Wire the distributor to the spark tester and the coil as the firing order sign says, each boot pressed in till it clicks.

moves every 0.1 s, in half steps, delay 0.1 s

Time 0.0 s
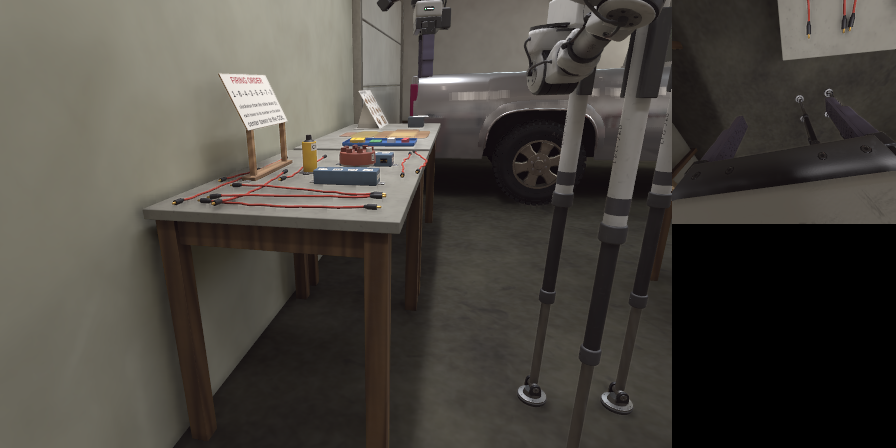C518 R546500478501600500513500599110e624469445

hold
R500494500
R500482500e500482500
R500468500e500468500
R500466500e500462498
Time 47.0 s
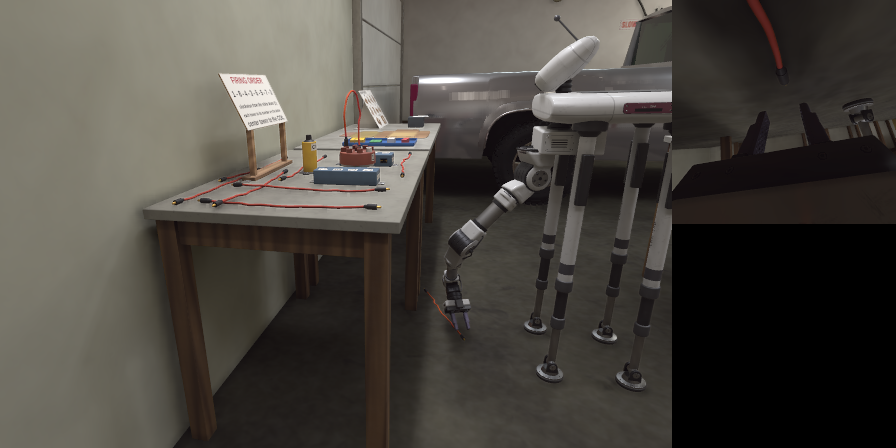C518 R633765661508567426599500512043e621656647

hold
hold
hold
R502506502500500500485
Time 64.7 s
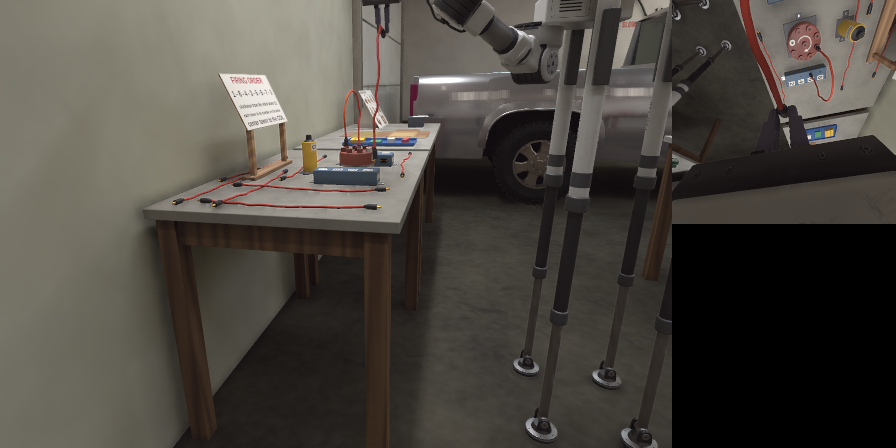C518 R537465612508595530403501526013e572457529

hold
hold
hold
hold
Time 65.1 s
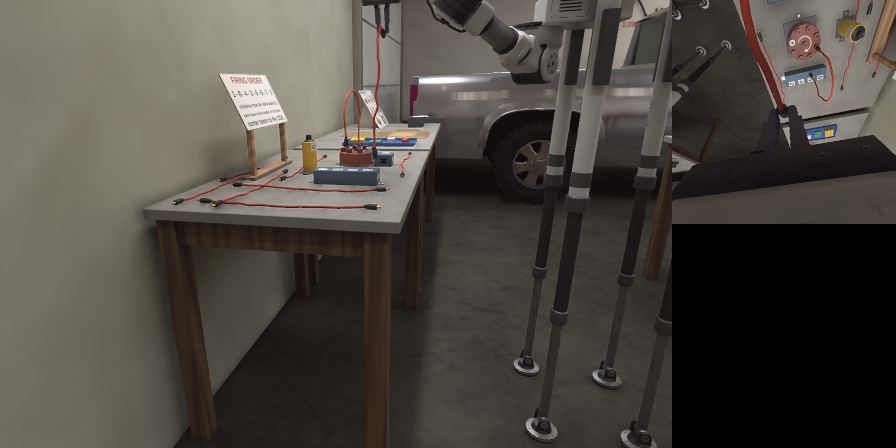C518 R537465612508595530403501526013e572457529

R500504496
R501510488498502502500
R502524474494506504500
R503536458488508505500
R505554440484512505500e527508458
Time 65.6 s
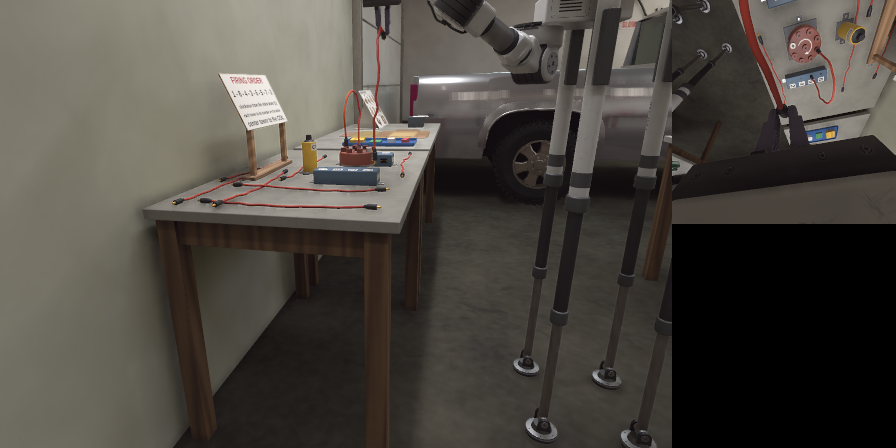C518 R537467609508596528404500527013e573458527

R506568424479514506500e542502445
R507582410477516508500e545512441
R507586408475518510500e551510442
R506586420475518510500e552496452
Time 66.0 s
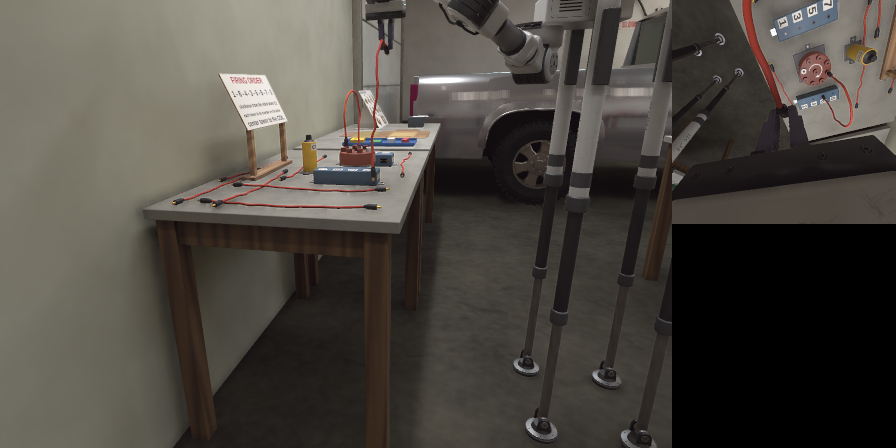C518 R539480595505599515407499536013e580460517

R505580438473518510500e539496465
R504572474473518512500e511498491
R501564512473518516500
R498554556471518518500
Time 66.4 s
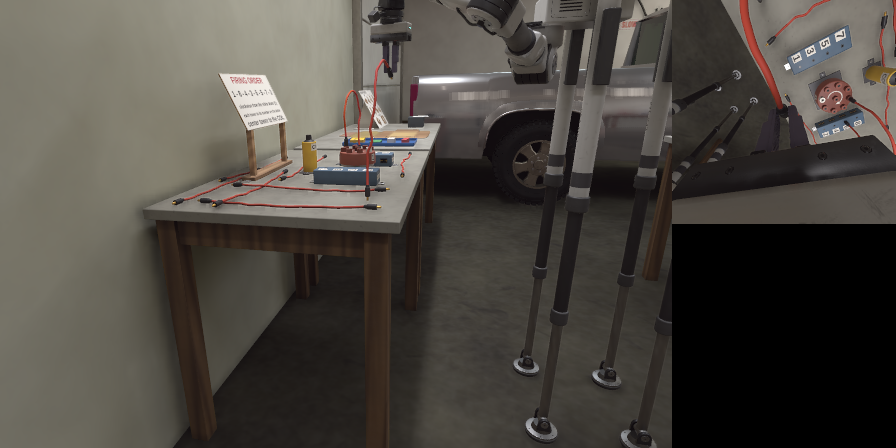C518 R540497583499600497412500548013e587461510

R495548586470518520500e434482577
R496552600470520522500e424486596
R496562598470526524500e430490603
R495574586472534526500e442492596
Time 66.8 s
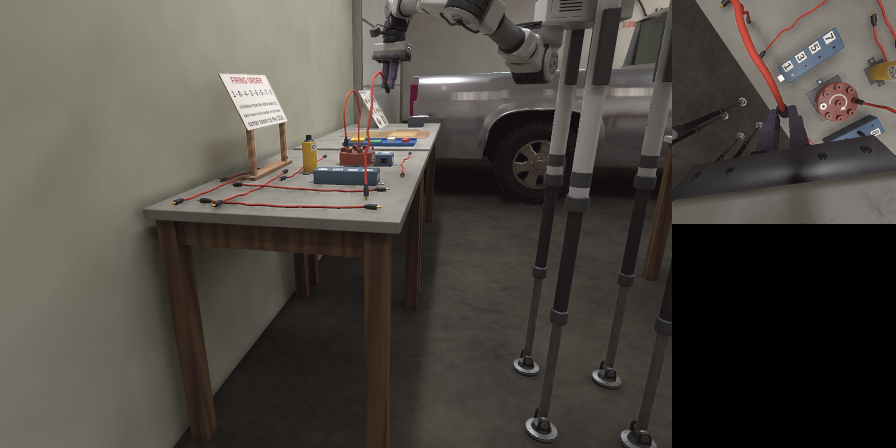C518 R539508597484596478419500559013e576457524

R492584572474542528500e453500585
R480588557478546528500
R464584545482548527500
R439572541486544521500
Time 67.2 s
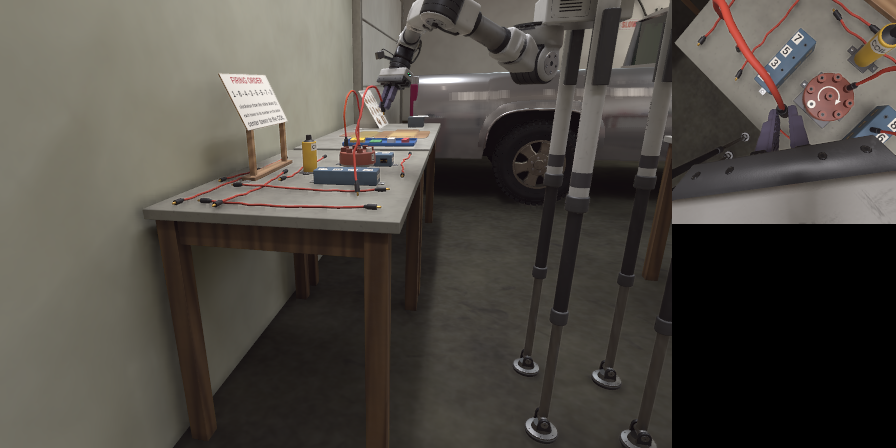C518 R537524612459586468438500579013e565457542

R419556538491540517500e482522527
R403542537495534512500e487520517
R397532534497530510500e487524511
R405528529498526506500e487528509
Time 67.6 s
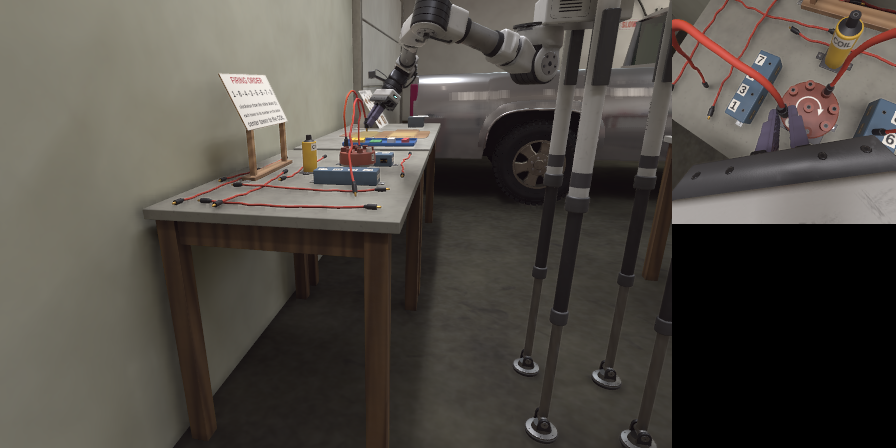C518 R525536619442578475460500592013e561462549

R422528524500520506500e489526507
R445526514500514504500e491524507
R465524507e494518504
R484516503500504500500
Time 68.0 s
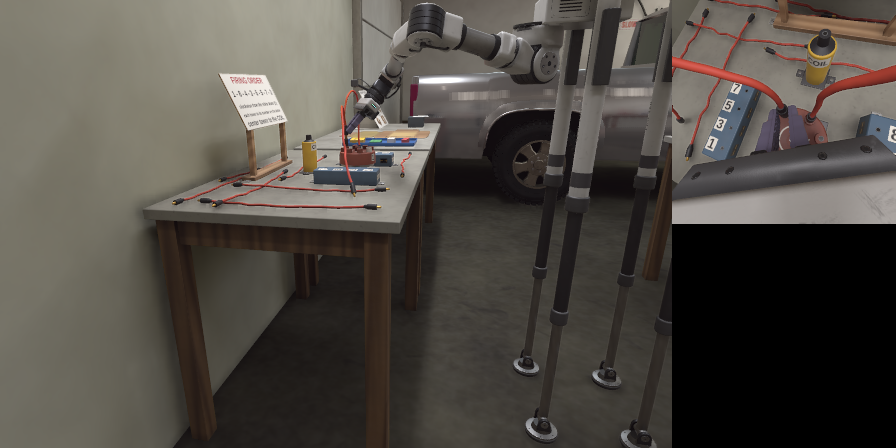C518 R507542625435575484477500597013e558468551

R494510502
hold
hold
hold
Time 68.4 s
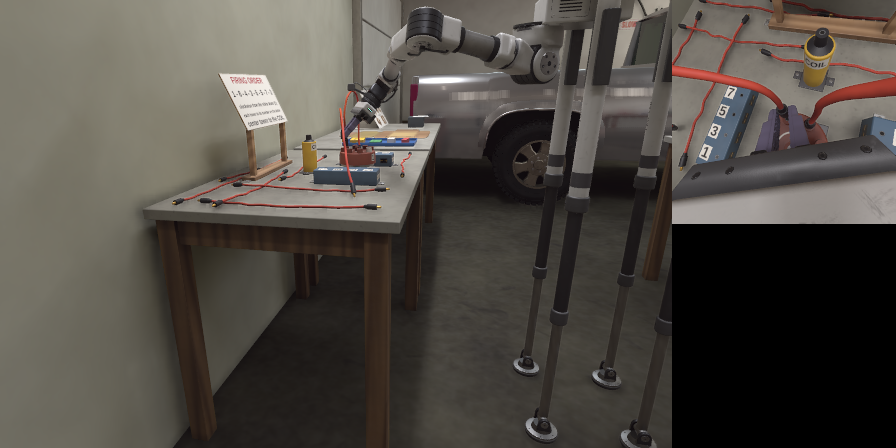C518 R505545626435575485479500598013e558469551

hold
R502508500502500502500
R504514500
R504520500500500502500
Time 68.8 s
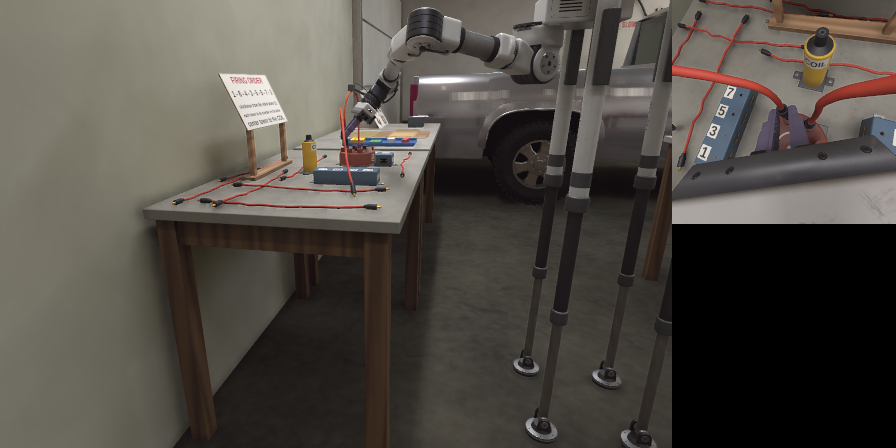C518 R505546626434574486478500598013e558470551

R502518500
R502516500500500502500
R502514500
R500518500
